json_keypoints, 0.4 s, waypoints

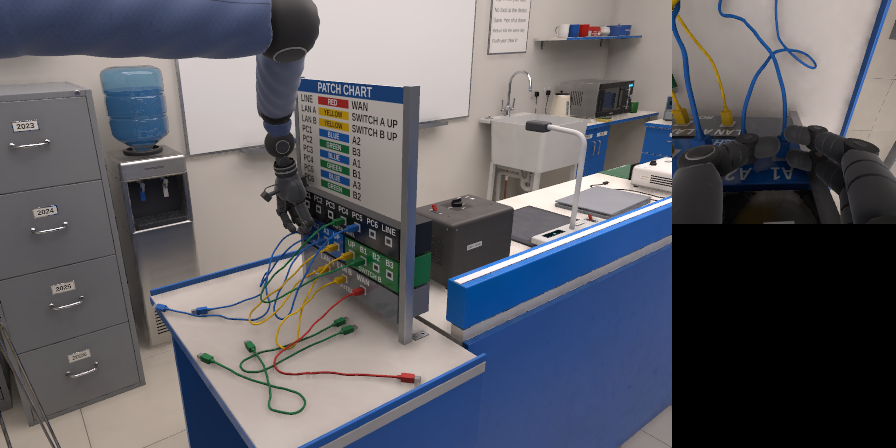R 871 77 968, 21 6 -98, 4 100 8, 5, tips 0 -16 160, 15 9 163, -15 14 161. Base. Camera 182 -1051 1464, 55 76 -34, 80 -59 -2
{"arm": {"points": [846.0, 69.3, 1085.4, 870.8, 64.3, 967.4, 871.9, 89.7, 969.3], "thumb": [0.0, -16.3, 159.7], "index": [15.2, 9.3, 162.5], "middle": [-15.2, 14.0, 161.2]}, "base": [0.0, 0.0, 0.000]}

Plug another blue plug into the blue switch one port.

{"arm": {"points": [857.8, 66.3, 1083.4, 883.3, 65.1, 965.8, 884.1, 85.0, 967.4], "thumb": [0.0, 3.5, 146.6], "index": [15.2, -9.0, 150.4], "middle": [-15.2, -3.3, 151.0]}, "base": [0.2, 0.0, 0.000]}
